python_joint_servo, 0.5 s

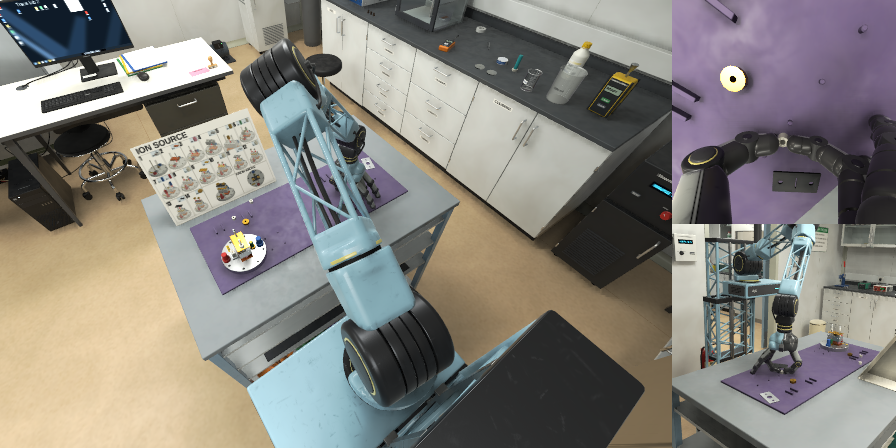R joints 7 61 -36 95 49 41 82, 652 -377 14, -1 -1 -100, -86 -51 2, 8, tips 0 -18 157, 30 112 166, 0 13 160, -30 112 166. Torso joints 630. Base. Camera 0 159 914, 49 -36 -80, -59 -81 0
arm.servo_j([0.130, 1.070, -0.622, 1.654, 0.860, 0.722, 1.423])
arm.gripper.move(0.008)
arm.move_thumb(0.000, -0.018, 0.157)
arm.move_index(0.030, 0.112, 0.166)
arm.move_middle(0.000, 0.013, 0.160)
arm.move_ring(-0.030, 0.112, 0.166)
torso.move(0.630)
base.move(0.000, 0.000, 0.000)

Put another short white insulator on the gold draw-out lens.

arm.servo_j([0.089, 1.003, -0.649, 1.699, 0.841, 0.746, 1.391])
arm.gripper.move(0.000)
arm.move_thumb(0.000, -0.014, 0.155)
arm.move_index(0.030, 0.097, 0.175)
arm.move_middle(0.000, 0.006, 0.156)
arm.move_ring(-0.030, 0.097, 0.175)
